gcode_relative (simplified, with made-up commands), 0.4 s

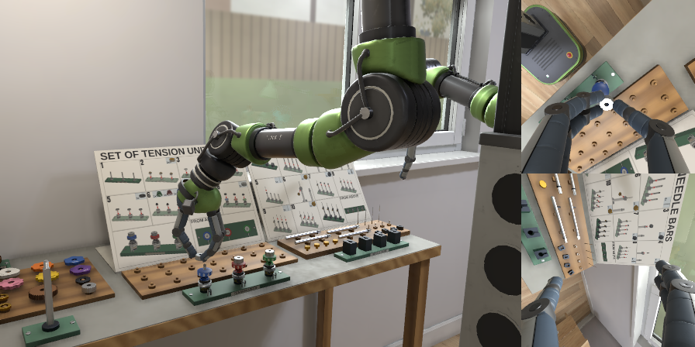R 456 -266 256, 69 -8 -72, 72 4 69, 126, tips 0 -75 146, 12 74 147, -12 74 147. L 395 325 93, 1 0 -100, 69 72 0, 12, tips 0 15 145, 12 -14 146, -12 -14 147. Base. Camera -420 669 423, 84 -50 -19, -51 -86 2

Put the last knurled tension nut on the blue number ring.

T2 G91 G1 X-5.0 Y-1.0 Z-1.5 A0.4 B0.2 C0.5 S0.0
T2 M100 (thumb) 0.0 1.2 0.2
T2 M100 (index) 0.0 -1.3 0.3
